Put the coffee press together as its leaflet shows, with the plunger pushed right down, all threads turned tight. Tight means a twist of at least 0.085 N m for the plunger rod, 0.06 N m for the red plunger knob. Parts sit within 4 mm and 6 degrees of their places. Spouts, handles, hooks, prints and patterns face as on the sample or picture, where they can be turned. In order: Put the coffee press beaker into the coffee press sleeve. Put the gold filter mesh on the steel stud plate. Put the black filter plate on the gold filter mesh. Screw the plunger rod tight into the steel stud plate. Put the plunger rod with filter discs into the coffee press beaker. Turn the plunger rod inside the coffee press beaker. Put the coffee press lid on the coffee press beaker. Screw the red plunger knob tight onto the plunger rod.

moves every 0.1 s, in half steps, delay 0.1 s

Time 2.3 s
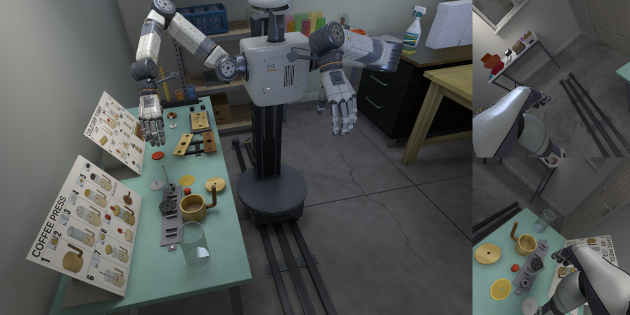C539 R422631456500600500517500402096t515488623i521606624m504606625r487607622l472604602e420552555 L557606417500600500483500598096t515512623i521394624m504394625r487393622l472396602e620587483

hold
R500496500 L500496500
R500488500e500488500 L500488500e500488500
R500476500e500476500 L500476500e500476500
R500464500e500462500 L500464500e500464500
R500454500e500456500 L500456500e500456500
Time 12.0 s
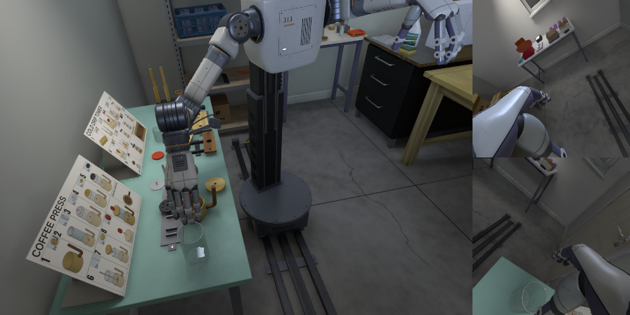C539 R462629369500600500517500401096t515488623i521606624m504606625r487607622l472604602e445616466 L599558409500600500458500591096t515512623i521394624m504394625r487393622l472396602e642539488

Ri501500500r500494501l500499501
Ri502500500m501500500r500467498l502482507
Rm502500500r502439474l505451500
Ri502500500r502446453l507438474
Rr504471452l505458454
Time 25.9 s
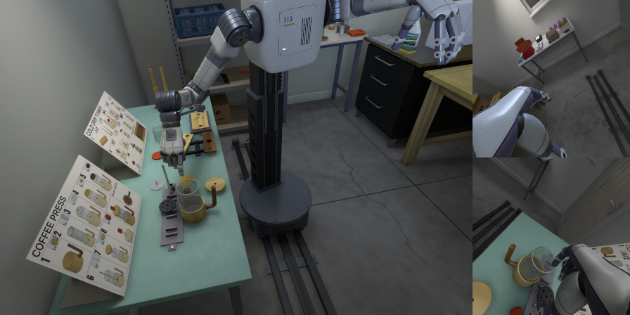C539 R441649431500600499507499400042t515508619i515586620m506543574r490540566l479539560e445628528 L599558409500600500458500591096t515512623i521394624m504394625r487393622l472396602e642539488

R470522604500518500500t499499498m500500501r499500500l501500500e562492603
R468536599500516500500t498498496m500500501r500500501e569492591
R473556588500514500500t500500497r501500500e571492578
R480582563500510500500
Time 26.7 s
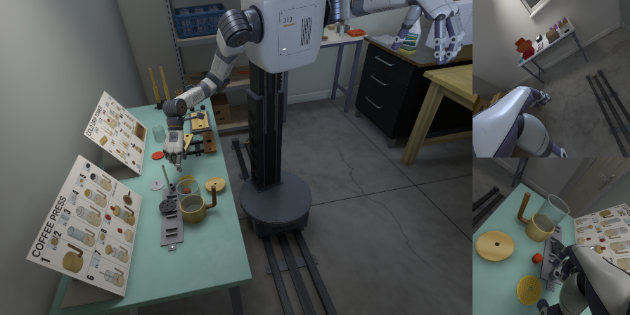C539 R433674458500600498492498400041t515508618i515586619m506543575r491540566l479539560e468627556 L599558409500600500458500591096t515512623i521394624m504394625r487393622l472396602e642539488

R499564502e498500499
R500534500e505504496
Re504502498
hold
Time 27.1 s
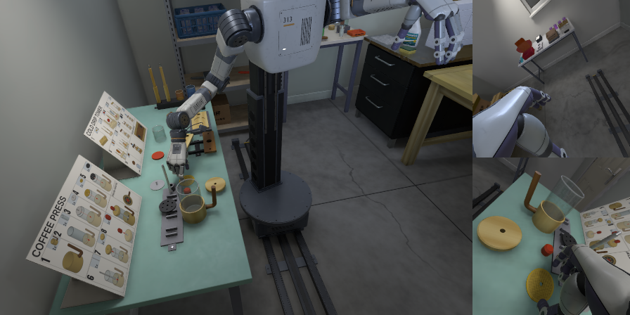C539 R433685458500600498492498400041t515508618i515586619m506543575r491540566l479539560e468627556 L599558409500600500458500591096t515512623i521394624m504394625r487393622l472396602e642539488

hold
hold
R499518502
R499534502
R500540500500502500500
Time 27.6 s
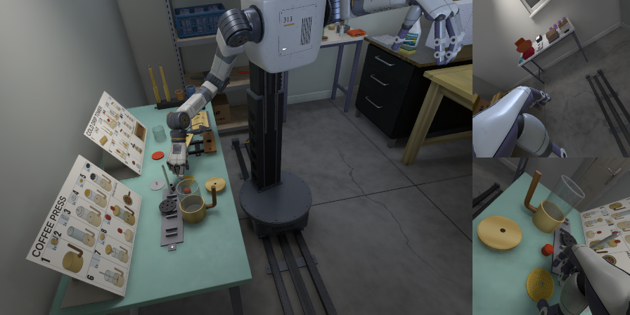C539 R433686458500600498492498400041t515508618i515586619m506543575r491540566l479539560e468627555 L599558409500600500458500591096t515512623i521394624m504394625r487393622l472396602e642539488

R501530498
R500516500
R499506502
hold
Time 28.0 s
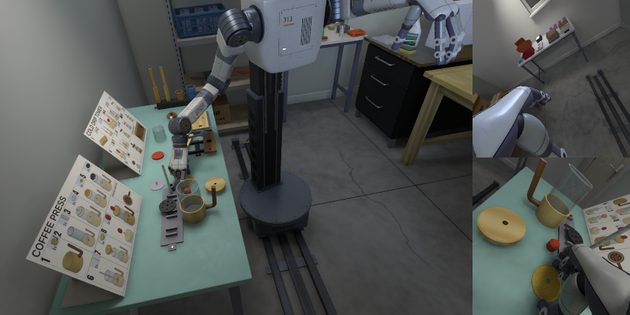C539 R433692458500600498491498400041t515508617i515586619m506543575r491540566l479539560e469629554 L599558409500600500458500591096t515512623i521394624m504394625r487393622l472396602e642539488

Rt500499501
hold
R500508500t500504494i500496494
R500516500t500503500i500496500m500500499r500500499l500500499
R500516500t500505499i500495500m500500497r500500497l500500498
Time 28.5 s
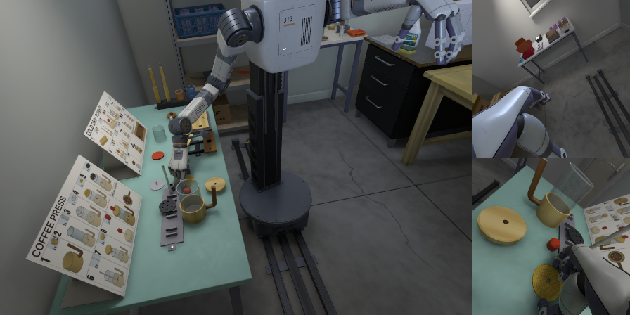C539 R433692458500600499491499400037t515511615i515583615m506543575r491540566l479539560e469629554 L599558409500600500458500591096t515512623i521394624m504394625r487393622l472396602e642539488

Rt500505499i500496499l500500497
Rm500500497r500500497
Rt500504499m500500497r500500497l500500497
Rm500500497
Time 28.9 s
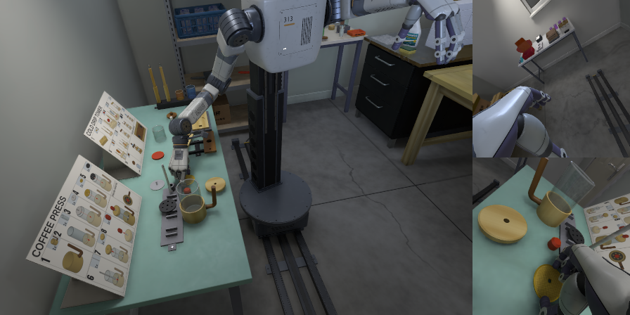C539 R433693458500600499491499400034t515513613i515580615m506544571r491540563l479539557e469629554 L600558409500600500458500591096t515512623i521394624m504394625r487393622l472396602e642539488

Rt500503500m500500497r499500497l500501498
R500500500m500500497r499501498l500501498
R500490500
R498476499i501498499m500501498r500501499l500501499
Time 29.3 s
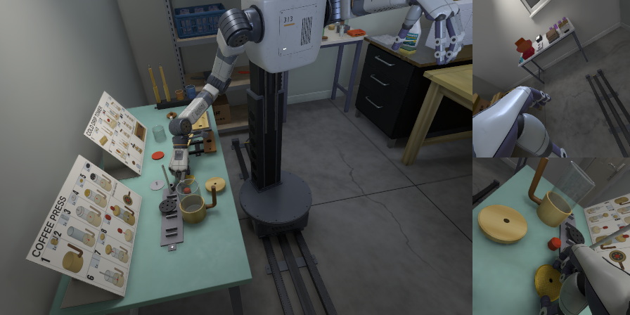C539 R433693458500600499491499400033t515514613i515579614m506544567r490541559l478540554e469629554 L599558409500600500458500591096t515512623i521394624m504394625r487393622l472396602e642539488

R498462499r500501499
R500436500r500501499
R500408500t501502499i500499499
R500390500
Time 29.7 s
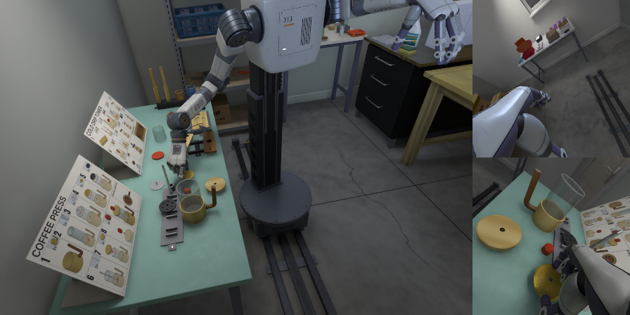C539 R433683458500600498491498400032t515514613i516579614m506545566r490542558l478541553e468627556 L599558409500600500458500591096t515512623i521394624m504394625r487393622l472396602e642539488

R497386501e472478513
R491386499500504500500i500498499
R479394496500510500500
R454438494500522500500t500502499
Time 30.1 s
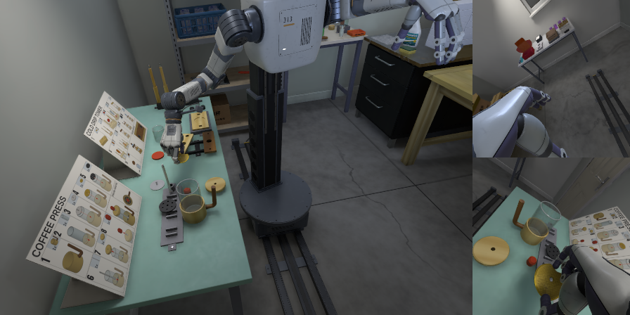C539 R431660458499600498489498401031t515515612i515578613m506545566r490542558l478541553e463623559 L599558409500600500458500591096t515512623i521394624m504394625r487393622l472396602e642539488

R431486488500534500500
R418528487501540498500
R416550485500540500500
R418566487500540500500
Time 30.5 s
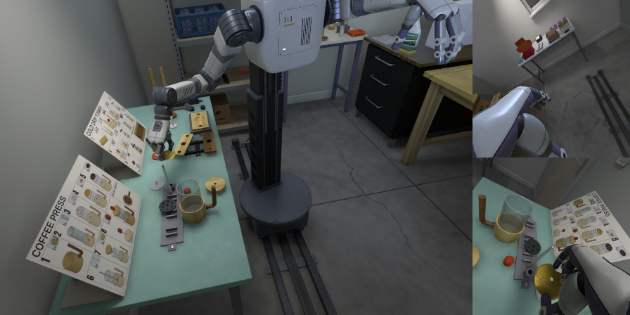C539 R418658456500600498467498406031t515516611i515578613m506545566r490542558l478541553e459624554 L599558409500600500458500591096t515512623i521394624m504394625r487393622l472396602e642539488

R424576488499538502500
R437590490501532503500
R456600495502522501500
R476590496502512501500
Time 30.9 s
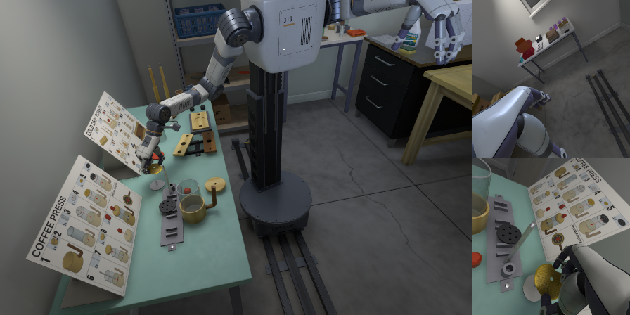C539 R404674454500600498446499416031t515516611i515578613m506545566r490542558l478541553e461631545 L599558409500600500458500591096t515512623i521394624m504394625r487393622l472396602e642539488

R491570499
R498540499499502502500
hold
hold
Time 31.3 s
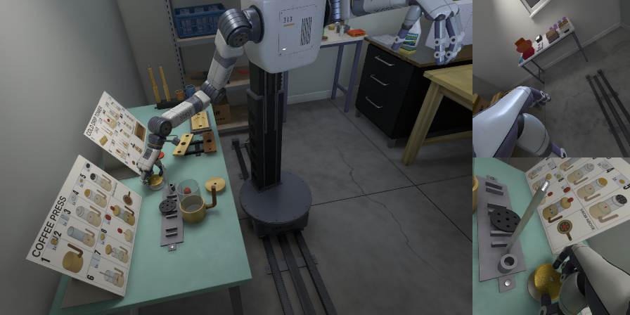C539 R402686453499600499443499418031t515516611i515578613m506545566r490542558l478541553e463634541 L599558409500600500458500591096t515512623i521394624m504394625r487393622l472396602e642539488

hold
R504510501
R507520500
R504522501t499501499
R500514500
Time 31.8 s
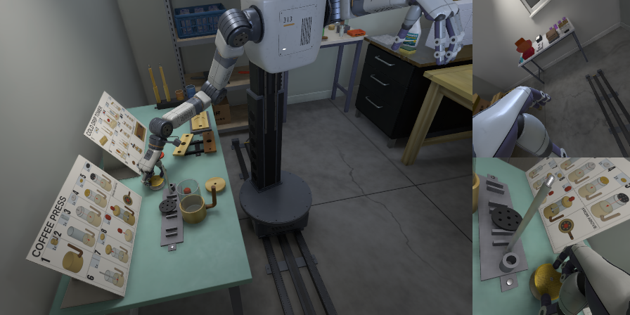C539 R403688453499600498443498418031t515516611i515578613m506545566r490542558l478541553e464634541 L599558409500600500458500591096t515512623i521394624m504394625r487393622l472396602e642539488

R496510499
R496508499
R498512499
R500514500t501502500
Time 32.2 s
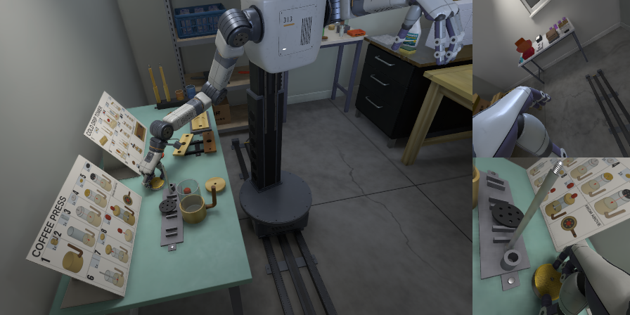C539 R402690453499600498443498418031t514515611i515578612m506545566r490542558l478541553e464635540 L599558409500600500458500591096t515512623i521394624m504394625r487393622l472396602e642539488

hold
R500504500
hold
hold
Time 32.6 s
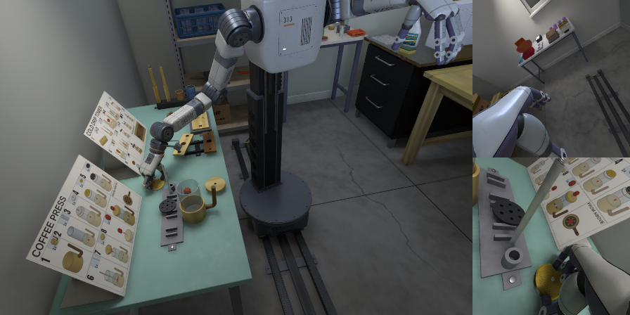C539 R402692453499600499443498418030t515516611i515578612m506545566r490542558l478541553e464635540 L599558409500600500458500591096t515512623i521394624m504394625r487393622l472396602e642539488

R500498500t500501500i500499500
R500496500t500499500i500500501
R500494500t500498503i500502504
R500494500t500496507i500503507
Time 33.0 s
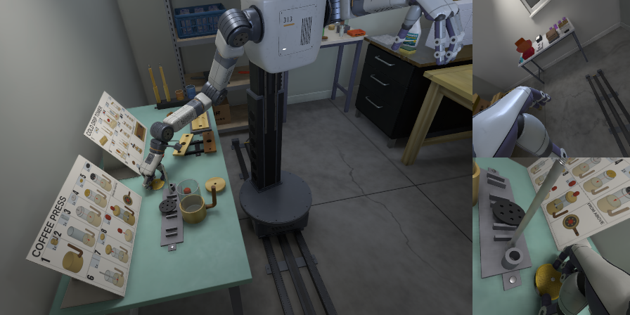C539 R402692453499600499443498418031t515515611i515579613m506545566r490542558l478541553e464635540 L599558409500600500458500591096t515512623i521394624m504394625r487393622l472396602e642539488

R500494500t499498506i500503506
R500492500t500499503
R500480500t500499501e502502501
R500464500t500499501i500500499m500500501r500500501l500500501
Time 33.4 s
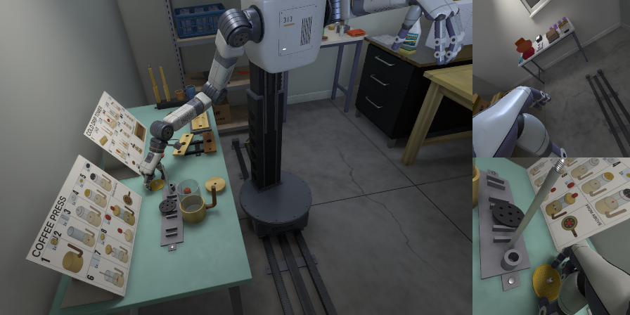C539 R402690453499600498443498418036t515512617i515582620m506545566r490542558l478541553e464635540 L599558409500600500458500591096t515512623i521394624m504394625r487393622l472396602e642539488

R500456500t500497501i500501499m500499504r500500502
R499460502t500497500i500503499m500500505l500500502
R500476500t500497500m500500506r500500502l501498503
Rm500500504r500500502l501498503
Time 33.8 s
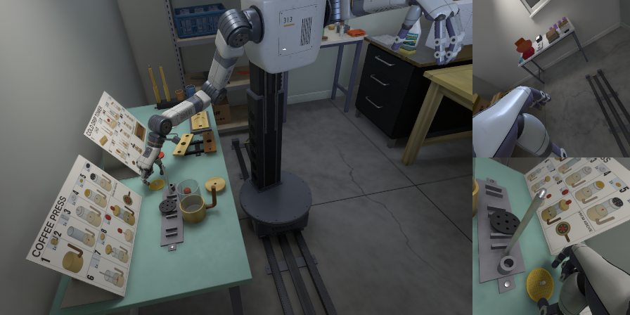C539 R402683453499600499443498418039t515510618i515584619m506544569r490542560l478541554e463634541 L599558409500600500458500591096t515512623i521394624m504394625r487393622l472396602e642539488

Ri500501500m500499503r500500502l501499504
Rr500500502l500500502
Rm500500501r500500502l500500502
Rt500499500i500501501
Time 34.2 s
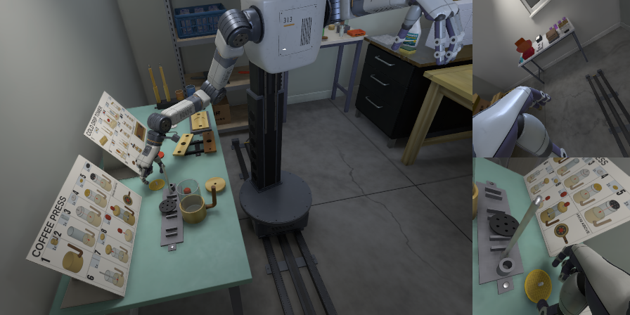C539 R402682453499600499443498418041t515508618i515586619m506543574r490542563l479539558e463634541 L599558409500600500458500591096t515512623i521394624m504394625r487393622l472396602e642539488

Rt501495503i500506504
Rt503489505i500513505r500499501
Rt501484505i500515504
Rt497486502i500511501r500499501
Rt499492499i501506499r500499501
